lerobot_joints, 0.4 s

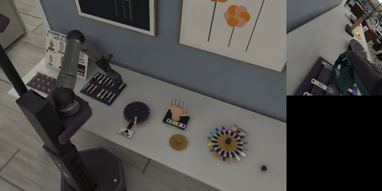R joints -27 69 -8 83 -38 48 139, 543 74 57, -1 0 -100, 9 -100 0, 1, tips 18 35 106, 19 57 108, 6 45 63, -10 42 56, -22 42 51. Torso joints 812. Base. Camera -384 -880 1501, 50 39 -78, 57 -82 -4
{"j1.pos": -27.5, "j2.pos": 69.2, "j3.pos": -7.9, "j4.pos": 82.9, "j5.pos": -38.0, "j6.pos": 48.2, "j7.pos": 139.5, "grip.pos": 1, "thumb_x.pos": 17.9, "thumb_y.pos": 34.8, "thumb_z.pos": 106.1, "index_x.pos": 18.9, "index_y.pos": 56.6, "index_z.pos": 107.5, "middle_x.pos": 6.5, "middle_y.pos": 44.7, "middle_z.pos": 63.0, "ring_x.pos": -10.3, "ring_y.pos": 41.9, "ring_z.pos": 56.3, "little_x.pos": -21.8, "little_y.pos": 41.8, "little_z.pos": 51.3, "t1.pos": 812.4, "forward.pos": 0.0, "left.pos": 0.0, "turn_left.pos": 0.0}

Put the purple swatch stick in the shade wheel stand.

{"j1.pos": -27.4, "j2.pos": 56.9, "j3.pos": -18.5, "j4.pos": 107.6, "j5.pos": -54.2, "j6.pos": 27.1, "j7.pos": 139.3, "grip.pos": 0, "thumb_x.pos": 18.4, "thumb_y.pos": 39.5, "thumb_z.pos": 104.0, "index_x.pos": 19.5, "index_y.pos": 52.6, "index_z.pos": 105.5, "middle_x.pos": 6.5, "middle_y.pos": 44.7, "middle_z.pos": 62.9, "ring_x.pos": -10.0, "ring_y.pos": 41.8, "ring_z.pos": 56.3, "little_x.pos": -21.1, "little_y.pos": 40.9, "little_z.pos": 52.0, "t1.pos": 812.9, "forward.pos": 0.0, "left.pos": 0.0, "turn_left.pos": 0.0}
